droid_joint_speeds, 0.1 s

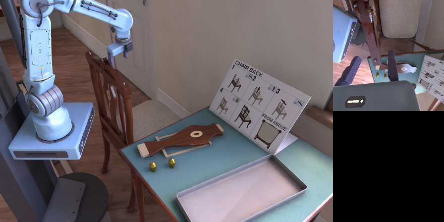R joints 28 8 62 117 -7 63 55, 367 225 1065, -8 28 -96, 70 69 14, 66. Torso joints 474. Base. Camera 568 -906 1645, -1 78 -62, 100 1 0

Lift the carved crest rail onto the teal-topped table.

[-0.17, 0.22, 0.10, 0.22, 0.64, -0.13, 0.28, 0.08, 0.000, 0.000, 0.000, 0.00]
